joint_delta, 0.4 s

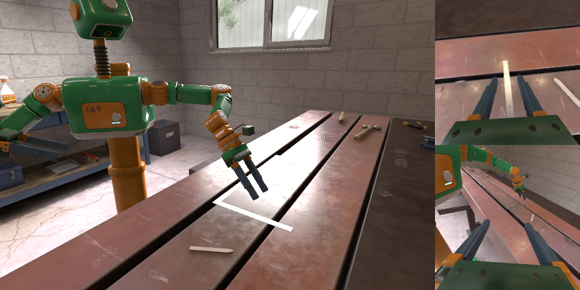R joints 33 43 -12 102 -61 88 -61, 337 -69 1064, -7 94 -33, 99 11 10, 80. L joints 74 83 -87 102 -135 62 78, 423 448 936, 48 43 -77, 69 -72 3, 44. Torso joints 811. Camera 1017 242 1283, -94 15 -32, 16 99 -2

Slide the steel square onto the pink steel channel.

R498500500500501500498500 L486410418347480403535500 T501
